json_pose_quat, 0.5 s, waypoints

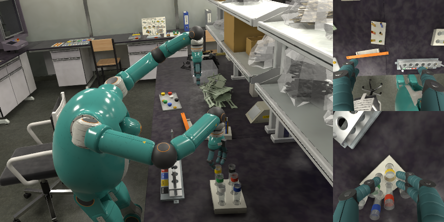R 543 -123 943, 0 -1 -100, 62 79 0, 32, tips 0 -26 144, 12 24 146, -12 24 146. L 479 289 1202, 0 -1 -100, 0 -100 1, 126, tips 0 75 145, 12 -74 147, -12 -74 147. Base. Camera 465 -1198 1702, -10 90 -42, 99 8 -8
{"right": {"position": [0.543, -0.123, 0.943], "rotation": [0.003, 0.326, 0.945, -0.002], "gripper": 0.032, "thumb": [0.000, -0.026, 0.144], "index": [0.012, 0.024, 0.146], "middle": [-0.012, 0.024, 0.146]}, "left": {"position": [0.479, 0.289, 1.202], "rotation": [0.003, 1.000, 0.000, 0.000], "gripper": 0.126, "thumb": [0.000, 0.075, 0.145], "index": [0.012, -0.074, 0.147], "middle": [-0.012, -0.074, 0.147]}, "base": [0.000, 0.000, 0.000]}

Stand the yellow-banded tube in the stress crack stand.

{"right": {"position": [0.545, -0.124, 0.936], "rotation": [0.003, 0.326, 0.945, 0.004], "gripper": 0.042, "thumb": [0.000, -0.030, 0.146], "index": [0.012, 0.029, 0.146], "middle": [-0.012, 0.029, 0.146]}}
